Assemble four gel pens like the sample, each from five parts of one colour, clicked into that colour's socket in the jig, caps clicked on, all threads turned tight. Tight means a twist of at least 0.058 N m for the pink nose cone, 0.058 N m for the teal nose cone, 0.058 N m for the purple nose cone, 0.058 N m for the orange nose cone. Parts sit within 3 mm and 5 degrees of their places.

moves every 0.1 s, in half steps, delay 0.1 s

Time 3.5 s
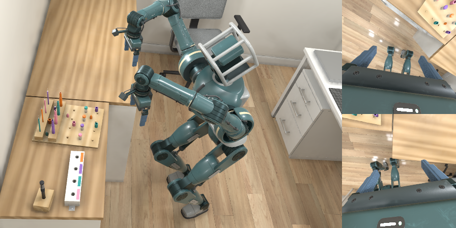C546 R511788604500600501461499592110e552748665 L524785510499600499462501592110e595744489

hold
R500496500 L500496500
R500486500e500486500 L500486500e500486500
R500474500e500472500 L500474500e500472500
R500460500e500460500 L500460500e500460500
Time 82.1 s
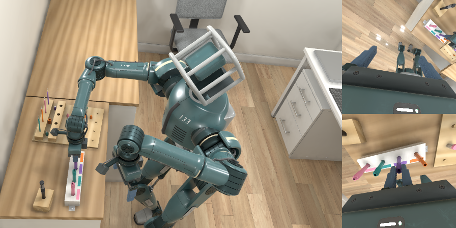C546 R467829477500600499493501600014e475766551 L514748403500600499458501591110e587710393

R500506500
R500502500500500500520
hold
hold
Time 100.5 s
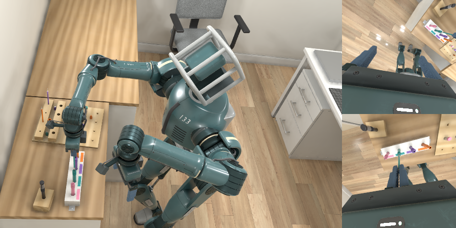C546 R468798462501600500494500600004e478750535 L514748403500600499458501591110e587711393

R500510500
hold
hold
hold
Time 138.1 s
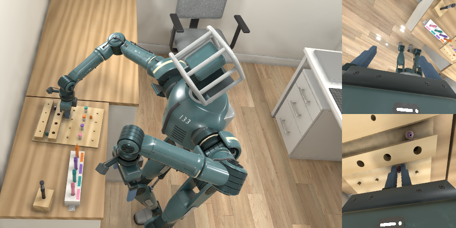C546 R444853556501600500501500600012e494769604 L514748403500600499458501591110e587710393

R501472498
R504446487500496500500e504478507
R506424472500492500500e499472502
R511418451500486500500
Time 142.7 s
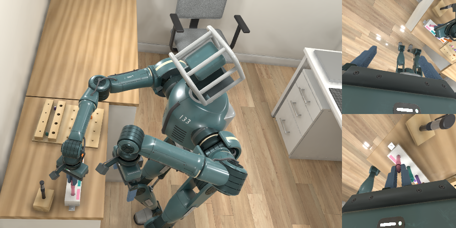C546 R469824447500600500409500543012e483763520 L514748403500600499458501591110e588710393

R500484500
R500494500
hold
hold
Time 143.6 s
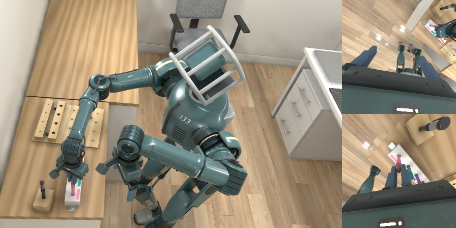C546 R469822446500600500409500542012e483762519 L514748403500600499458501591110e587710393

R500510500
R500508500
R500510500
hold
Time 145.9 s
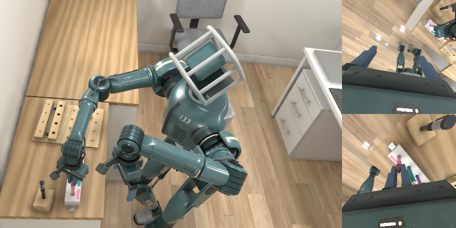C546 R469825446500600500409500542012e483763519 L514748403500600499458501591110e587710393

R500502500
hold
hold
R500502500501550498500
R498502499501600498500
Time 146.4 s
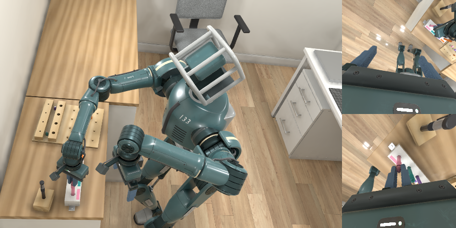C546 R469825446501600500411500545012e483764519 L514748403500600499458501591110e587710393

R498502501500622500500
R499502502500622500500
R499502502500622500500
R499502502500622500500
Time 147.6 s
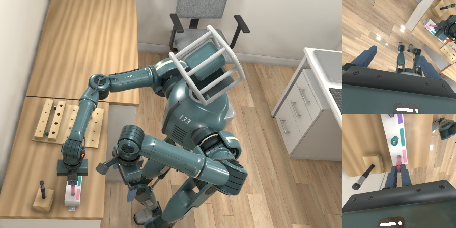C546 R469826446501600499600499503012e483762520 L514748403500600499458501591110e587710393

R500502500500624500500
R500502500500622500500
R501502498500622500500
R501502498500622500500
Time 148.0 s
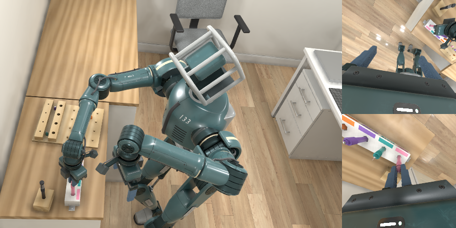C546 R469826446500600499565499424012e483762520 L514748403500600499458501591110e587710393

R501502498500624500500
R501502498500624500500e503488497
R500502500500622500500
R498502499500624500500
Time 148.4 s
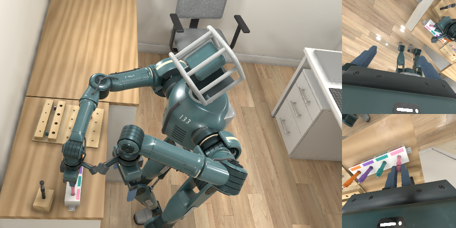C546 R469826446500600500482500402012e483760519 L514748403500600499458501591110e587710393

R498502499500622500500
R498502499500624500500
R498502499500622500500
R498502499500614500500
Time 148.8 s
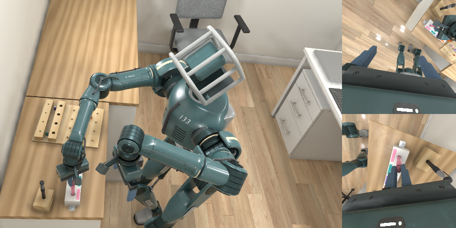C546 R469826446500600500412500452012e483759519 L514748403500600499458501591110e587710393

R498502499500574500500
R500502500500528500500
hold
hold
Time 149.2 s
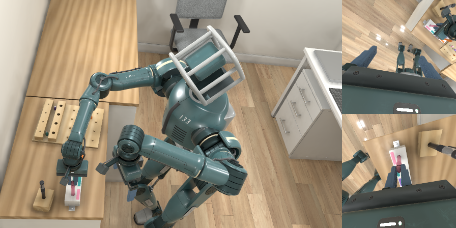C546 R469826446501600500400501495012e484759518 L514748403500600499458501591110e587710393

R498502499502500501510
R498502499502500501509
R501500498500498500500
hold
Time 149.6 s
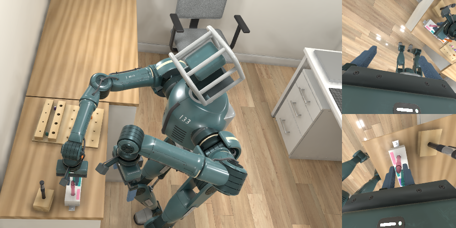C546 R469826446501600501400501495021e484759518 L514748403500600499458501591110e587710393

R500498500500492500500
R500498500500452500500
R500498500498406499500
R499500502498382499500
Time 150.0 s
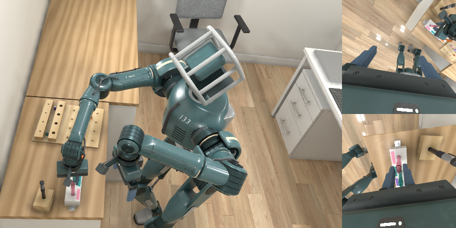C546 R469826446501600500404501472021e484759518 L514748403500600499458501591110e587710393

R499500502500376500500
R502500501500376500500
R500500500500376500500
R500500500500378500500
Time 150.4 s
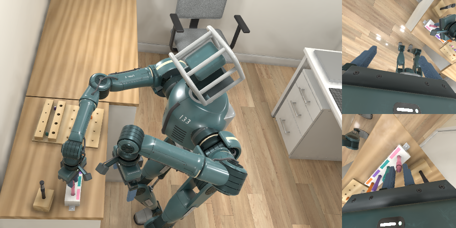C546 R469826446501600500462500408021e483760519 L514748403500600499458501591110e587710393

R500500500500378500500
R500500500500378500500
R500500500500376500500
R500500500500376500500
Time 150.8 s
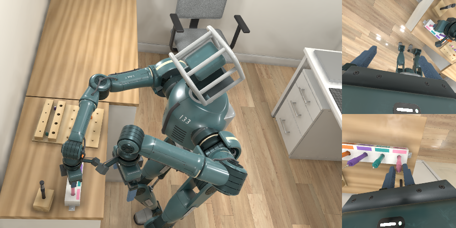C546 R469826446501600500548500412021e483761519 L514748403500600499458501591110e587710393

R500500500500378500500
R500500500500378500500
R500500500500378500500
R500500500500376500500
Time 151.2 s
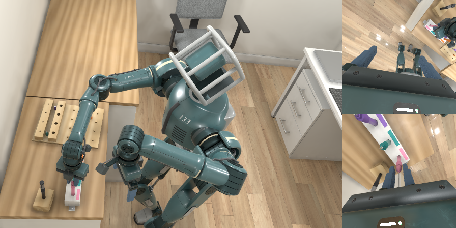C546 R469826446500600500598500482021e483762519 L514748403500600499458501591110e587710393

R500500500500378500500
R500500500501378498500
R500502500501378498500
R500502500500378500500
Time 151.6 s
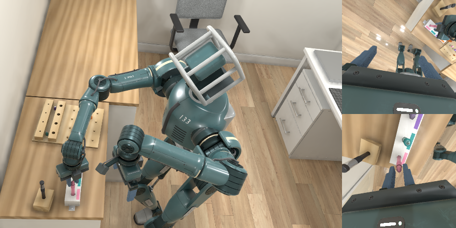C546 R469826446501600500577499564021e483763519 L514748403500600499458501591110e587710393

R500500500500376500500
R500498500500376500500
R500500500500384500479
R500500500500426500500
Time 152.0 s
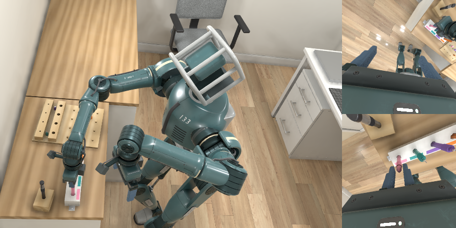C546 R469826446500600500498500600021e483763519 L514748403500600499458501591110e587710393

hold
hold
R500500500500508500500
R500500500500550500500
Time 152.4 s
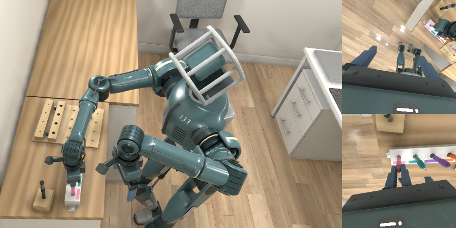C546 R469826446500600500476500597012e483764519 L514748403500600499458501591110e587710393

R500502500500594500500
R500502500500618500500
R500502500500622500500
R500502500500624500500
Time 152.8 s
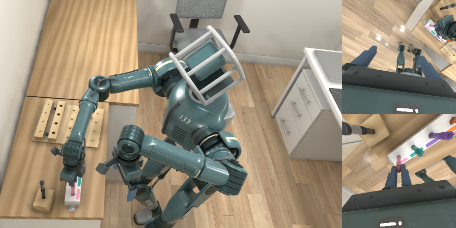C546 R469826446500600500542500591012e483763519 L514748403500600499458501591110e587710393

R500502500500624500500e500492500
R500502500500624500500
R500502500500622500500
R500502500500624500500
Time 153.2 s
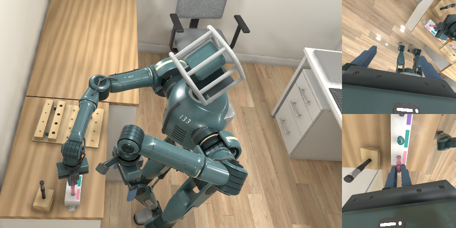C546 R469826446501600500597499524012e483762519 L514748403500600499458501591110e588710393

R500502500500622500500
R500502500500624500500
R500502500500624500500
R500502500500624500500
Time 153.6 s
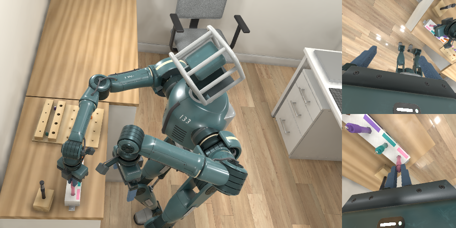C546 R469826446501600500580499440012e483762519 L514748403500600499458501591110e588710393

R500502500500622500500
R500502500502624501500
R500502500502622501500
R500502500500624500500
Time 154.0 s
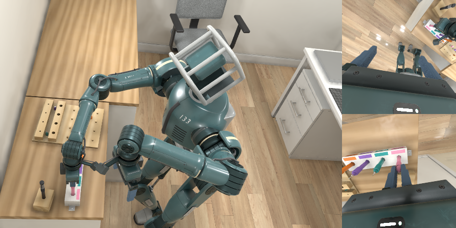C546 R469826446501600500504500400012e483761519 L514748403500600499458501591110e588710393

R499502502500622500500e501490498
R500502500500622500500
R500502500500622500500
R500502500500624500500
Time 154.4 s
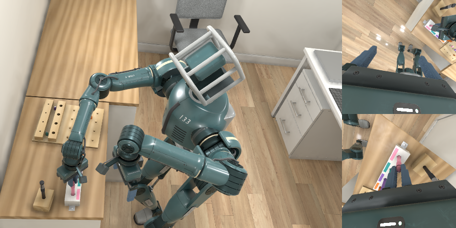C546 R469826446500600500425500434012e483760519 L514748403500600499458501591110e587710393

R500502500501616498500
R500502500501574498500
R500502500500530500500
hold
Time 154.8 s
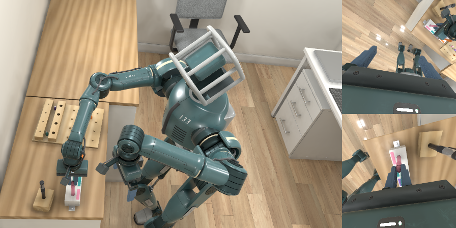C546 R469826446501600500400501494012e483759519 L514748403500600499458501591110e587710393

hold
R500502500500498500510
R500502500500498500509
hold
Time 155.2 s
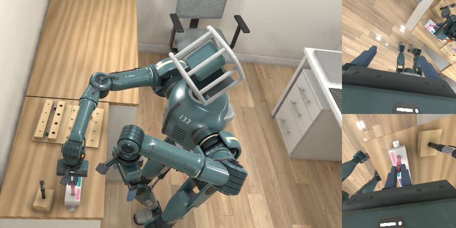C546 R469826446500600500400500495017e483759519 L514748403500600499458501591110e587710393

hold
R500498500500492500500
R500498500500450500500
R500498500500406500500
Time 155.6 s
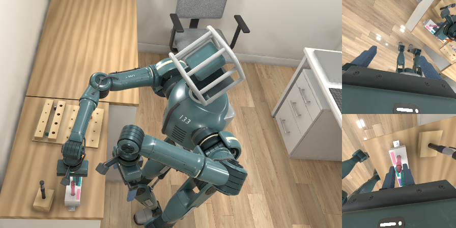C546 R469826446501600500401500488021e483759519 L514748403500600499458501591110e587710393

R500498500500384500500
R500500500500378500500
R500500500500378500500
R500500500500376500500
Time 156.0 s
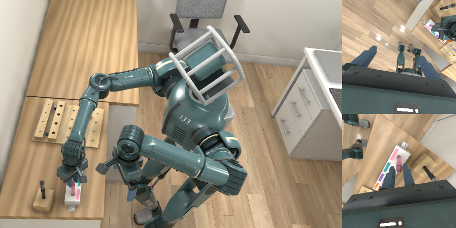C546 R469826446501600500442500419021e483760519 L514748403500600499458501591110e587710393

R500500500500376500500
R500500500500378500500
R500500500500378500500
R500500500500376500500
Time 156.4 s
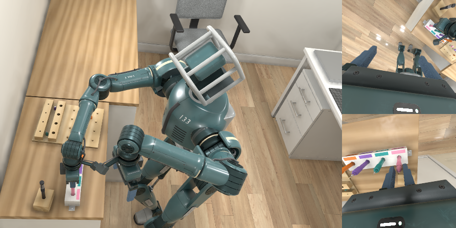C546 R469826446501600500527500404021e483761519 L514748403500600499458501591110e587710393

R500500500500376500500
R500500500500378500500
R500500500498378499500
R500500500498378499500
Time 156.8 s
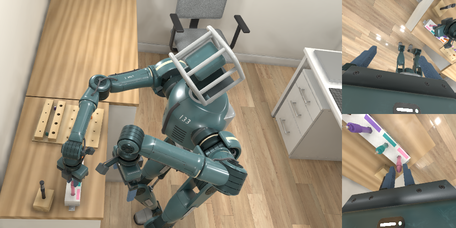C546 R469826446501600500592500460021e483762519 L514748403500600499458501591110e587710393

R498500499500378500500
R500502500500378500500
R500502500500378500500
R500500500500378500500
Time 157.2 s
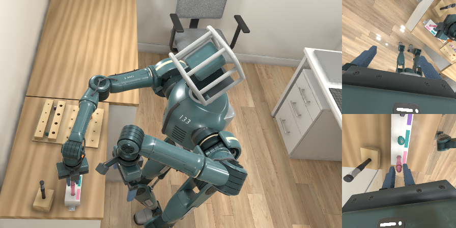C546 R469826446501600500589499546021e483763519 L514748403500600499458501591110e587710393

R500498500500378500500
R500500500500378500500
R500500500500376500500
R500500500500384500479
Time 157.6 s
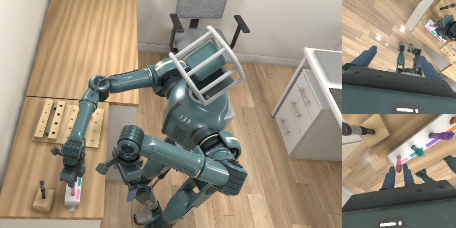C546 R469826446500600500520500598021e483763519 L514748403500600499458501591110e587710393

R500500500500428500500
R500500500500470500500
hold
R500500500500508500500
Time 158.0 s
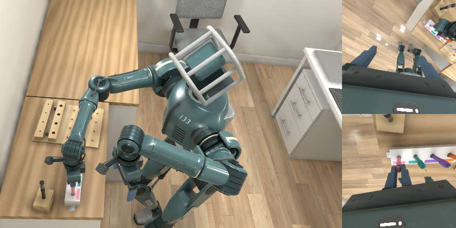C546 R469826446500600500476500597012e483764519 L514748403500600499458501591110e587710393

R500502500500550500500
R500502500500596500500
R500502500500618500500
R500502500500622500500
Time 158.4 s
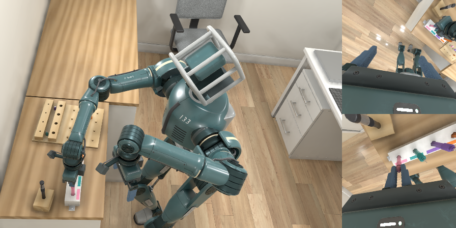C546 R469826446500600500521500598012e483764519 L514748403500600499458501591110e587710393

R500502500500624500500e500490500
R500502500500624500500
R500502500500624500500
R500502500500622500500
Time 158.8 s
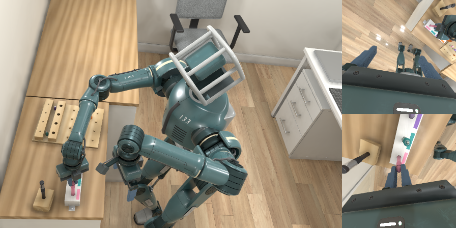C546 R469826446501600500589499545012e483762519 L514748403500600499458501591110e587710393

R500502500500622500500
R500502500500622500500
R500502500500622500500
R500502500500622500500
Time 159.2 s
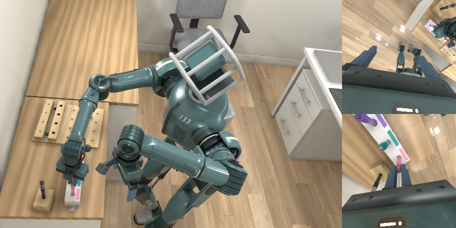C546 R469826446501600500591499459012e483762519 L514748403500600499458501591110e587710393

R500502500500622500500
R500502500500624500500
R500502500500624500500
R500502500500624500500
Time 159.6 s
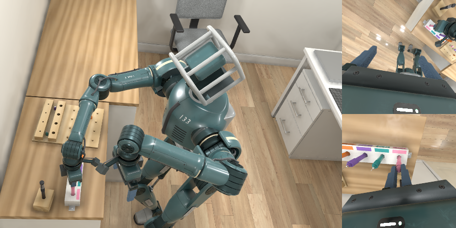C546 R469826446501600500526500403012e483761519 L514748403500600499458501591110e587710393

R500502500500622500500
R500502500500624500500
R500502500500622500500
R500502500500622500500
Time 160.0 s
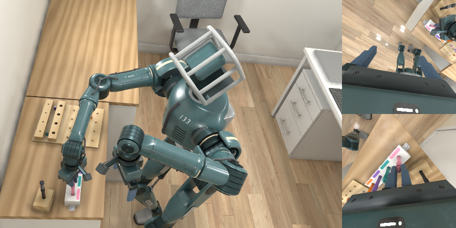C546 R469826446500600500441500419012e483761519 L514748403500600499458501591110e587710393

R500502500500622500500
R500502500501614498500
R500502500501574498500
hold
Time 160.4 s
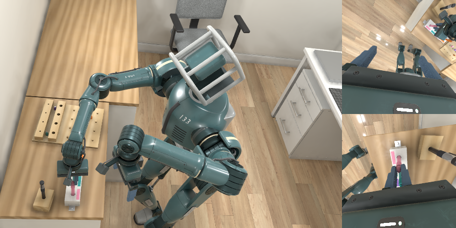C546 R469826446501600500401501489012e483760519 L514748403500600499458501591110e587710393

R500502500500506500500
hold
hold
R500502500500498500510
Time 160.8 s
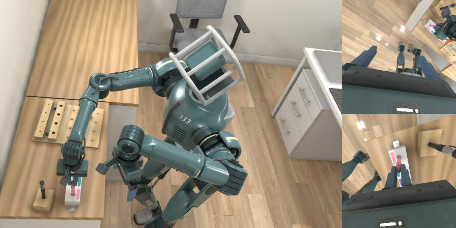C546 R469826446501600500400501495012e483760519 L514748403500600499458501591110e587710393

R500502500500498500509
hold
hold
R500500500500492500500
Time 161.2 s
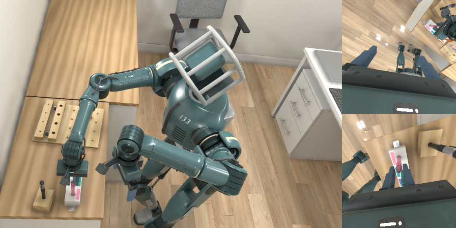C546 R469826446501600500400501495021e483760519 L514748403500600499458501591110e587710393

R500498500500450500500
R500498500500406500500
R500498500500382500500
R500500500500378500500
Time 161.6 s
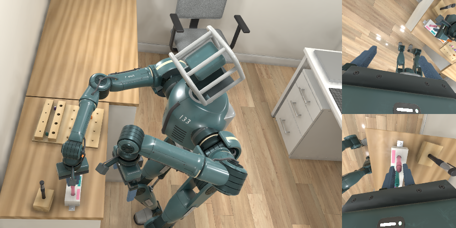C546 R469826446501600500412500452021e483760519 L514748403500600499458501591110e587710393

R500500500500376500500
R500500500500376500500
R498500499500378500500
R500500500500378500500
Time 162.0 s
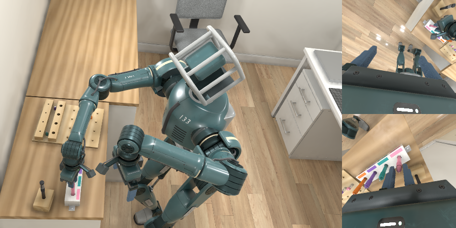C546 R469826446501600500483500401021e483761519 L514748403500600499458501591110e587710393

R500500500500376500500
R500500500500378500500
R500500500498378499500
R500500500498378499500
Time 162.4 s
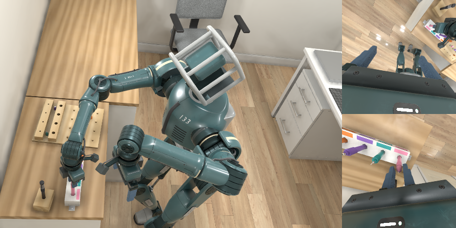C546 R469826446501600500566500425021e483762519 L514748403500600499458501591110e587710393

R500500500500378500500
R500500500500376500500
R500500500500376500500
R500500500500378500500
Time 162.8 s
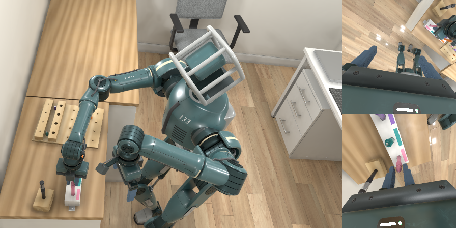C546 R469826446501600500600499504021e483763519 L514748403500600499458501591110e587710393

R500500500500378500500
R500500500500378500500
R500500500500378500500
R500500500500376500500
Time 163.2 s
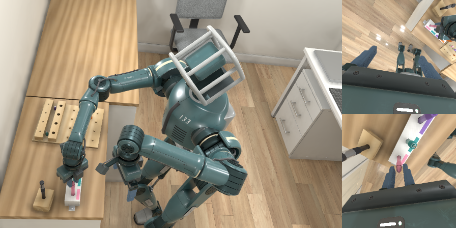C546 R469826446500600500561500579021e483763519 L514748403500600499458501591110e587710393

R500500500500376500500
R500500500501386498479
R500500500501426498500
hold
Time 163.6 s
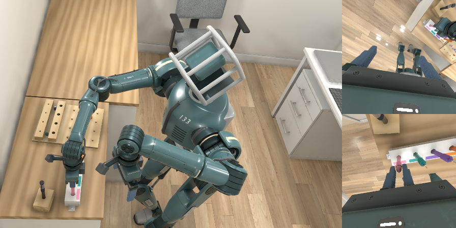C546 R469826446501600500481500598014e483764519 L514748403500600499458501591110e587710393

hold
R500502500500508500500
R500502500500548500500
R500502500500592500500
